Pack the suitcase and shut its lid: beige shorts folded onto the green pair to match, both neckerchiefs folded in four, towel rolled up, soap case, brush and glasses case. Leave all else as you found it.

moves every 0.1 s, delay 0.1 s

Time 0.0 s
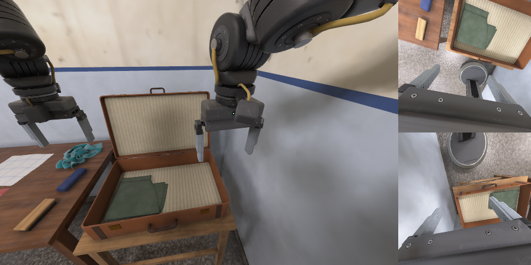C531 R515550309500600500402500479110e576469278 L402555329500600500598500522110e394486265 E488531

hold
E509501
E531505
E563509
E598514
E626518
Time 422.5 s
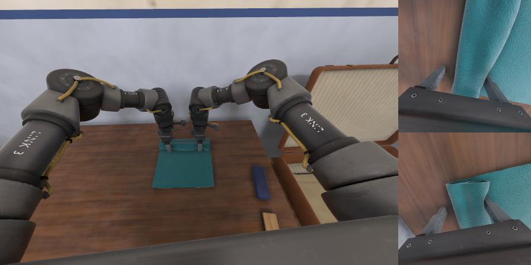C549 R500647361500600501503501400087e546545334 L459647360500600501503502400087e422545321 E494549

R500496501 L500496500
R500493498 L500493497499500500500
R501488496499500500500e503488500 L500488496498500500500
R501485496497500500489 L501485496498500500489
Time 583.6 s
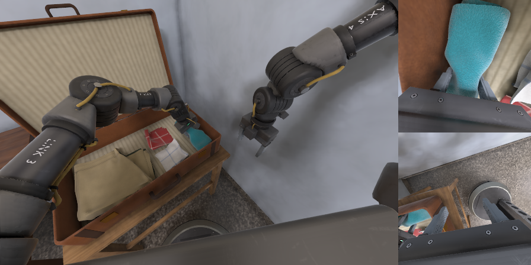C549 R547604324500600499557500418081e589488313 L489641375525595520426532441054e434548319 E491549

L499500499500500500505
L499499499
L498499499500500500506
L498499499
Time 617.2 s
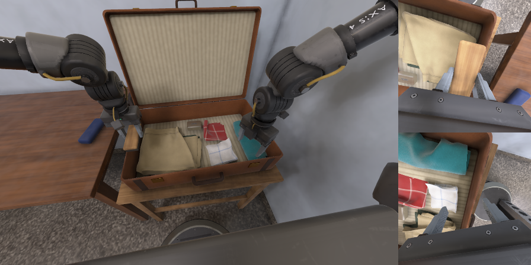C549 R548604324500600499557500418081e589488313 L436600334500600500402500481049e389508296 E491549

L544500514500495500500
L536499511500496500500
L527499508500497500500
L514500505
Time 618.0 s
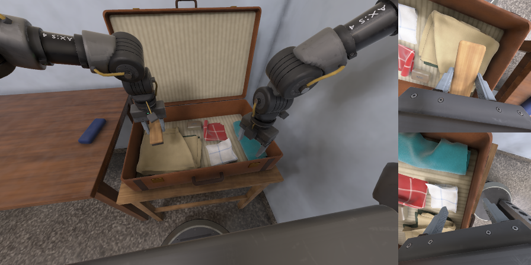C549 R548604324500600499557500418081e589488313 L454600340500600500403500474049e408510306 E491549

hold
hold
L499499500
hold
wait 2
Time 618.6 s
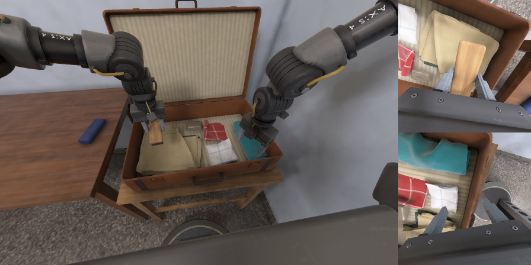C549 R548604324500600499557500418081e589488313 L454600340500600500403500474049e408510306 E491549

B500500497
B500500486
B500500470
R502500499 L502500500 B500500454
B500500441
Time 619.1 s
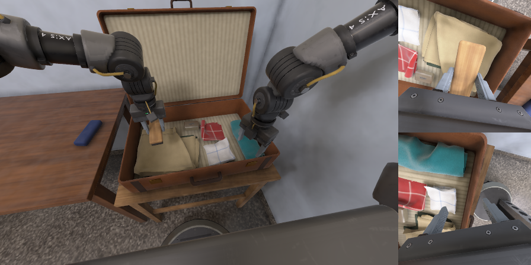C549 R548604324500600499557499418081e590488313 L454600340500600500403500474049e408510306 E491549

B500500432
R501500500 L501499500 B500500427
B500500425
B500500427
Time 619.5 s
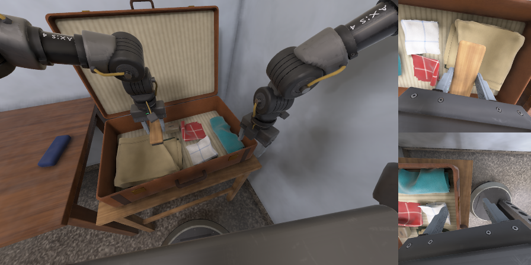C549 R548604324500600499557500418081e589488313 L454600340500600500403500474049e408510306 E491549

B500500433
B500500444
B500500457
B500500473
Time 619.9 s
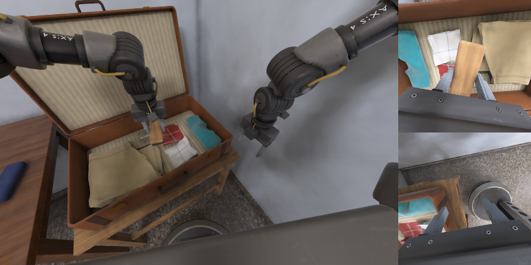C549 R548604324500600499557500418081e589488313 L454600341499600500403499474049e408510306 E491549

R498499500 L498500499 B500500489
hold
hold
R499500500
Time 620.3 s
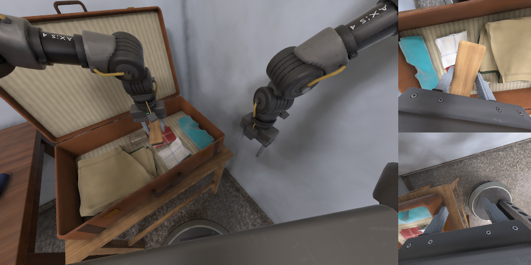C549 R548604324500600499557500418081e589488313 L454600340500600500403500474049e407510306 E491549

hold
hold
hold
hold
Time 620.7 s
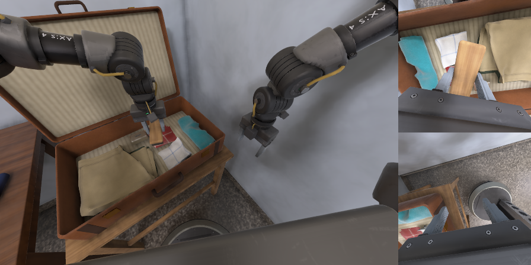C549 R547604324500600499557500417081e589488313 L454600340500600500403500474049e407510306 E491549

L508500502500498500500
L517501505500496500500
L528503508500493500500
L533505510500491500500
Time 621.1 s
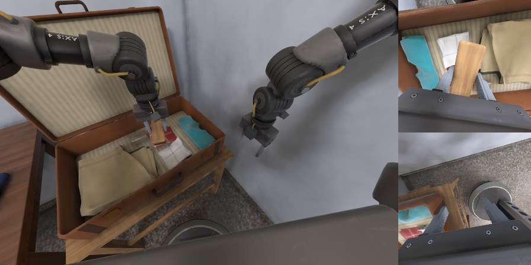C549 R548604324500600499557500418081e589488313 L458600341500600500404500472049e411510307 E491549

L535508510500489500500
L533509510501489500500
L530511508501490500500
L527513507501490499500
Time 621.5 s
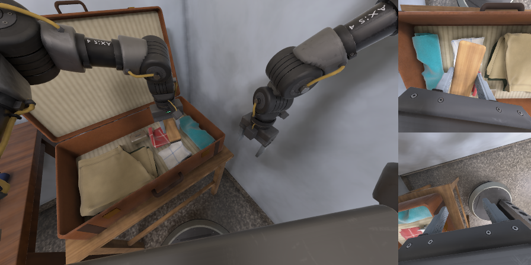C549 R547604324500600499557500418081e589488313 L471603345500600499409499458049e423514311 E491549

L524515505500491499500
L521517505500493500500
L519522504500494500500
L517527503501495500500
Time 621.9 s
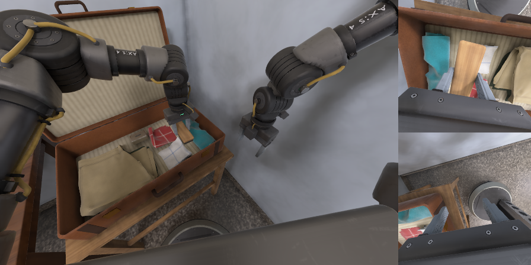C549 R548604324500600499557500418081e589488313 L481609348500600499415500447049e433520314 E491549

L516531502501496500500
L514532502500496500500
L510529501500496500500
L506523500e508514502
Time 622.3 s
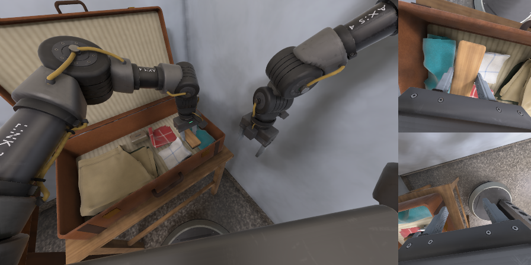C549 R548604324500600499557500418081e589488313 L487621349500600500419500442049e440530317 E491549

L503512500
hold
hold
hold
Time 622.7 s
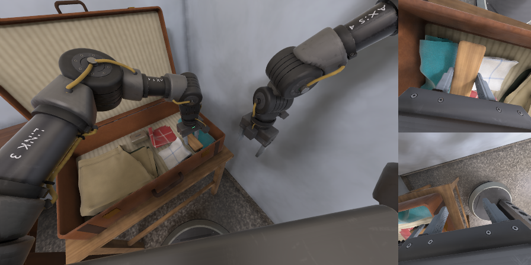C549 R548604324500600499557500418081e589488313 L489628349500600500420500440049e443534317 E491549

L499502500
L499505500
L500509500
L500511499
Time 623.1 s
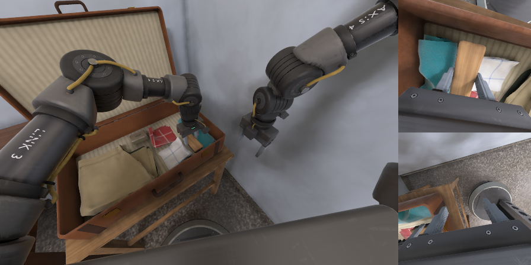C549 R548604324500600499557500418081e589488313 L489629350500600500420500440049e442534317 E491549

L500512499
L500511500
L500512500
L500512500
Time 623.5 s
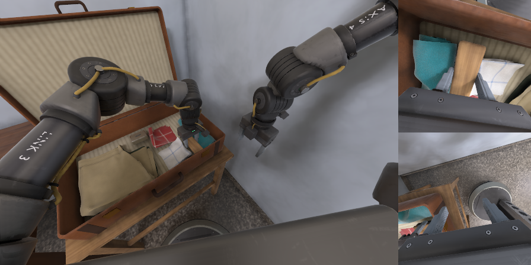C549 R548604324500600499557500418081e589488313 L489634349500600500420500440049e443538318 E491549

L500512500
L501511501
L504510503
L506508505
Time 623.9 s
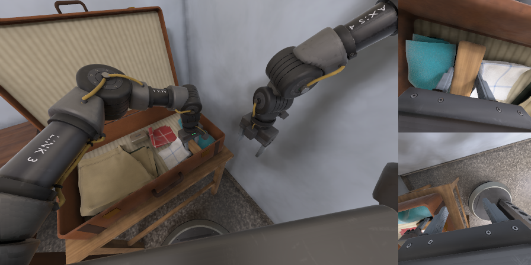C549 R548604324500600499557500418081e589488313 L489639350500600500420500440049e444542318 E491549

L508505506
L508503506
L507501505
L506501504
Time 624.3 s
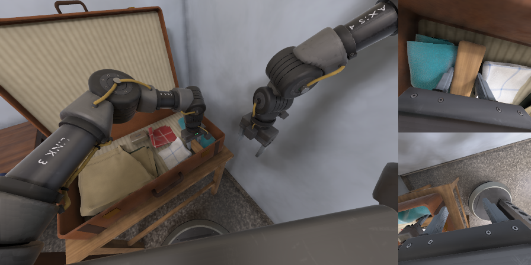C549 R547604324500600499557500418081e589488313 L492641352500600500420500440049e448544318 E491549

L503501503
hold
L500502500
L500502500
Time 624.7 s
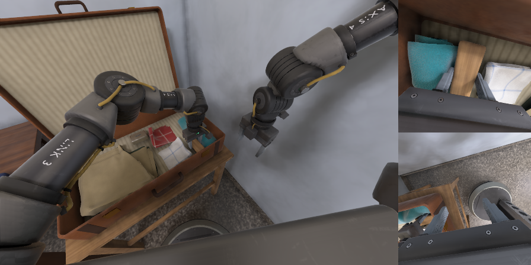C549 R547604324500600499557500418081e589488313 L493641353500600500420500440049e451545318 E491549

hold
hold
hold
hold
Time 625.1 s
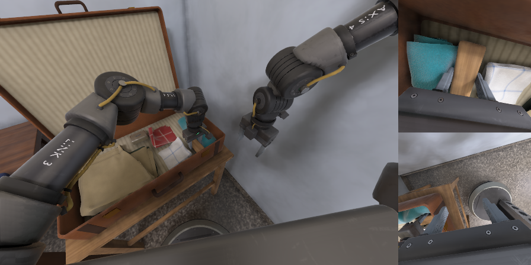C549 R547604324500600499557500418081e589488313 L493642353500600500420500440049e451545317 E491549

L500499500500499500509
L500499500500499500511
L500498500
L500497500
L499493500
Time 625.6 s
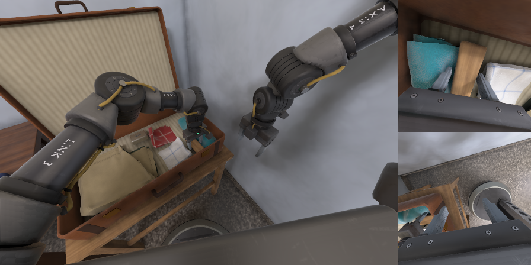C549 R547604324500600499557500418081e589488313 L494642353500600500420500440060e451545317 E491549

L499487499
L499479499
L499473499500500500505
L497469500
